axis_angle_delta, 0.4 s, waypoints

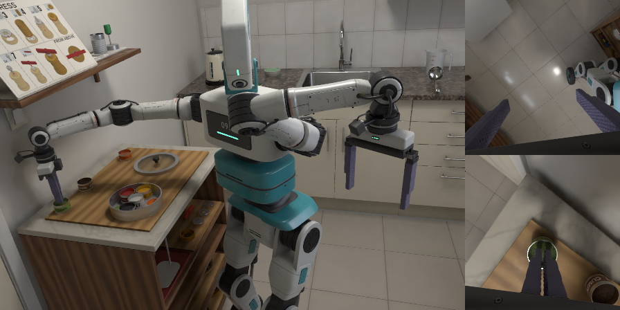R 555 -537 61, 0 0 -100, -52 -86 0, 5. L 138 506 288, 0 0 -100, 0 -100 0, 128. Base. Camera 909 885 811, -59 -68 -44, -72 69 -9

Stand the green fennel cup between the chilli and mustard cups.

right position: 0.0 0.0 -1.4; rotation: 0.47 -0.44 0.77 0.1; gripper: 2.7
left position: 0.0 0.0 0.0
base: 0.0 0.0 0.0
